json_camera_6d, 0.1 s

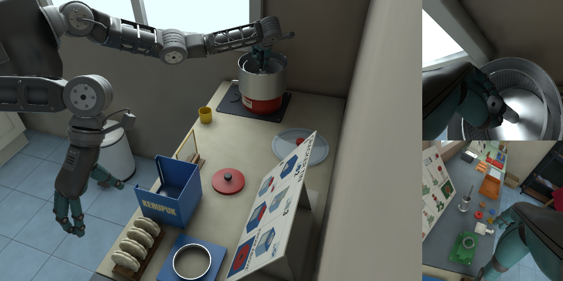R -220 131 667, 19 71 67, -52 66 -54, 96, tips 15 -12 123, 21 106 124, 4 106 125, -13 107 122. L 215 -316 1405, 8 74 67, 25 63 -73, 29, tips 15 -24 124, 24 -69 126, 6 -68 125, -10 -40 64. Camera 920, -7 -74 -67
{"right": {"position": [-0.220, 0.131, 0.667], "rotation": [0.830, 0.248, -0.500, -0.523, 0.656, -0.544], "gripper": 0.096, "thumb": [0.015, -0.012, 0.123], "index": [0.021, 0.106, 0.124], "middle": [0.004, 0.106, 0.125], "ring": [-0.013, 0.107, 0.122]}, "left": {"position": [0.215, -0.316, 1.405], "rotation": [0.965, -0.227, 0.134, 0.251, 0.634, -0.732], "gripper": 0.029, "thumb": [0.015, -0.024, 0.124], "index": [0.024, -0.069, 0.126], "middle": [0.006, -0.068, 0.125], "ring": [-0.010, -0.040, 0.064]}}

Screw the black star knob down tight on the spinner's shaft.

{"right": {"position": [-0.220, 0.131, 0.667], "rotation": [0.830, 0.248, -0.500, -0.524, 0.655, -0.544], "gripper": 0.096, "thumb": [0.015, -0.012, 0.123], "index": [0.021, 0.106, 0.124], "middle": [0.004, 0.106, 0.125], "ring": [-0.013, 0.107, 0.122]}, "left": {"position": [0.213, -0.317, 1.406], "rotation": [0.991, 0.009, -0.131, -0.103, 0.671, -0.734], "gripper": 0.014, "thumb": [0.015, -0.030, 0.123], "index": [0.023, -0.062, 0.125], "middle": [0.006, -0.064, 0.124], "ring": [-0.010, -0.040, 0.061]}}
